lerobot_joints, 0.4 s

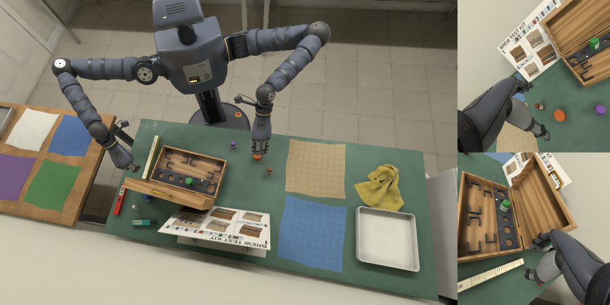R joints 30 109 -39 123 99 -38 1, 417 -405 953, 0 0 -100, 94 34 0, 44, tips 15 17 124, 24 76 125, 6 76 125, -10 41 66, -21 39 59. L joints 127 55 -118 121 83 -54 46, 498 174 1023, 0 0 -100, -91 40 0, 96, tips 15 12 123, 21 -106 124, 4 -106 125, -13 -107 122, -28 -104 102. Torso joints 635. Base. Camera 887 46 1960, -36 0 -93, 24 97 -10
{"right_j1.pos": 29.6, "right_j2.pos": 108.8, "right_j3.pos": -38.8, "right_j4.pos": 122.6, "right_j5.pos": 99.0, "right_j6.pos": -38.1, "right_j7.pos": 1.5, "right_grip.pos": 46, "right_thumb_x.pos": 15.1, "right_thumb_y.pos": 17.0, "right_thumb_z.pos": 124.5, "right_index_x.pos": 24.0, "right_index_y.pos": 76.3, "right_index_z.pos": 125.2, "right_middle_x.pos": 6.4, "right_middle_y.pos": 76.1, "right_middle_z.pos": 125.5, "right_ring_x.pos": -9.8, "right_ring_y.pos": 40.6, "right_ring_z.pos": 65.8, "right_little_x.pos": -21.0, "right_little_y.pos": 38.7, "right_little_z.pos": 59.3, "left_j1.pos": 127.1, "left_j2.pos": 55.2, "left_j3.pos": -118.0, "left_j4.pos": 121.3, "left_j5.pos": 83.4, "left_j6.pos": -54.4, "left_j7.pos": 45.8, "left_grip.pos": 100, "left_thumb_x.pos": 15.1, "left_thumb_y.pos": 12.0, "left_thumb_z.pos": 123.1, "left_index_x.pos": 21.1, "left_index_y.pos": -105.7, "left_index_z.pos": 124.2, "left_middle_x.pos": 4.0, "left_middle_y.pos": -106.2, "left_middle_z.pos": 125.3, "left_ring_x.pos": -12.5, "left_ring_y.pos": -106.9, "left_ring_z.pos": 121.5, "left_little_x.pos": -28.1, "left_little_y.pos": -104.4, "left_little_z.pos": 102.2, "t1.pos": 634.9, "forward.pos": 0.0, "left.pos": 0.0, "turn_left.pos": 0.0}

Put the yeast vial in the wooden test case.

{"right_j1.pos": 37.8, "right_j2.pos": 101.1, "right_j3.pos": -44.0, "right_j4.pos": 101.3, "right_j5.pos": 121.3, "right_j6.pos": -52.5, "right_j7.pos": -41.6, "right_grip.pos": 46, "right_thumb_x.pos": 15.2, "right_thumb_y.pos": 17.1, "right_thumb_z.pos": 124.5, "right_index_x.pos": 24.0, "right_index_y.pos": 76.3, "right_index_z.pos": 125.2, "right_middle_x.pos": 6.3, "right_middle_y.pos": 75.8, "right_middle_z.pos": 125.5, "right_ring_x.pos": -9.8, "right_ring_y.pos": 40.7, "right_ring_z.pos": 65.6, "right_little_x.pos": -20.7, "right_little_y.pos": 38.6, "right_little_z.pos": 59.2, "left_j1.pos": 127.1, "left_j2.pos": 55.2, "left_j3.pos": -118.0, "left_j4.pos": 121.3, "left_j5.pos": 83.4, "left_j6.pos": -54.4, "left_j7.pos": 45.8, "left_grip.pos": 100, "left_thumb_x.pos": 15.1, "left_thumb_y.pos": 12.0, "left_thumb_z.pos": 123.1, "left_index_x.pos": 21.1, "left_index_y.pos": -105.7, "left_index_z.pos": 124.2, "left_middle_x.pos": 4.0, "left_middle_y.pos": -106.2, "left_middle_z.pos": 125.3, "left_ring_x.pos": -12.5, "left_ring_y.pos": -106.9, "left_ring_z.pos": 121.5, "left_little_x.pos": -28.1, "left_little_y.pos": -104.4, "left_little_z.pos": 102.2, "t1.pos": 634.9, "forward.pos": -0.1, "left.pos": 0.0, "turn_left.pos": 0.0}
